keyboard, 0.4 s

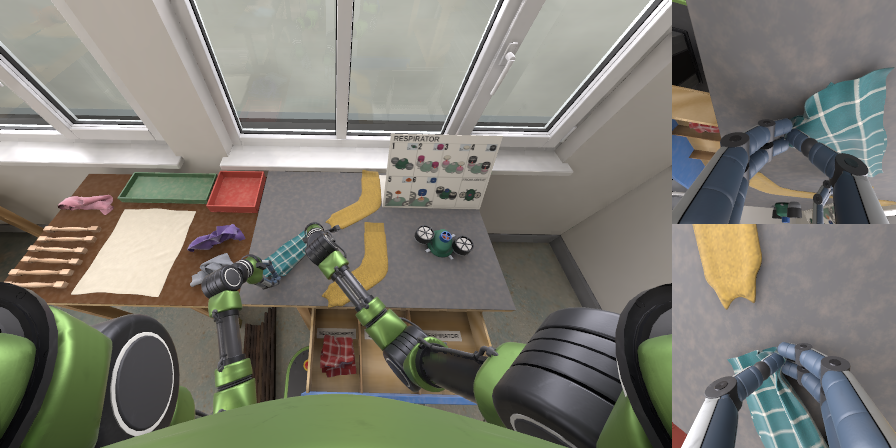R -59 814 438, 4 95 32, 43 27 -86, 0, tips 0 -9 144, 12 2 146, -12 3 147. L -210 813 289, 42 91 6, -14 0 99, 0, tips 0 12 144, 12 0 145, -12 -1 146. Base. Head 0 57. Camera 1601, 0 84 54, 100 -1 0

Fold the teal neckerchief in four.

R> d5 r2 s3 L> d5 r3 s3 B -29 -48 0.1
